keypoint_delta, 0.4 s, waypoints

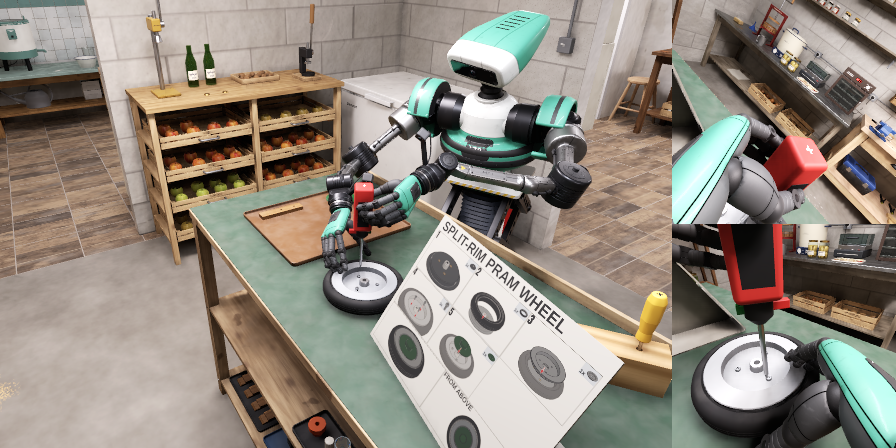R 51 659 1013, 45 78 -44, -57 -14 -81, 96, tips 15 -12 123, 21 106 124, 4 107 125, -13 108 121, -28 105 102. L 63 485 975, -94 33 5, 5 0 100, 36, tips 16 -19 124, 20 -70 126, 4 -70 125, -12 -70 121, -28 -67 109. Base. Camera 1523, 0 48 88, 100 0 0

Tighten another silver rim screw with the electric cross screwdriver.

R499502499502498501503500501t500500500i500500500m500500500r500498501l500500500 L512498447505500507498500538t503459484i500522493m501512496r501505499l500499500 B500500500
